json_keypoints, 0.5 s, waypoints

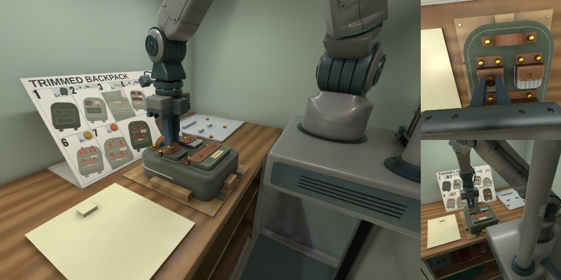R 417 239 118, 0 0 -100, 2 -100 0, 16. Base. Camera 94 587 324, 46 -79 -40, -86 -52 3
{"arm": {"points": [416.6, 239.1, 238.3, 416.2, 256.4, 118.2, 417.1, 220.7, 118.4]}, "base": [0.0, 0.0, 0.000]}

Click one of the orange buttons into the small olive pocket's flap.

{"arm": {"points": [417.3, 239.0, 221.4, 417.2, 252.1, 101.3, 417.8, 225.1, 101.4]}, "base": [0.0, 0.1, 0.000]}
